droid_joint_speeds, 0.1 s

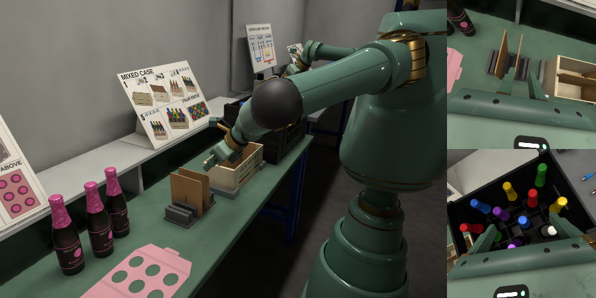R joints 47 69 -45 124 73 -98 -86, 485 -365 310, 59 -17 -79, -27 -96 0, 110. L joints 79 61 -109 117 39 -63 -77, 491 286 176, 65 0 -76, 0 -100 0, 29. Torso joints 402. Base. Camera 41 994 610, 45 -79 -41, -87 -50 1

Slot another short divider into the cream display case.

[0.00, 0.00, 0.00, 0.00, 0.00, 0.00, 0.00, 0.00, -0.01, 0.07, -0.01, -0.01, -0.03, 0.09, -0.06, 0.74, 0.000, 0.000, 0.000, 0.00]
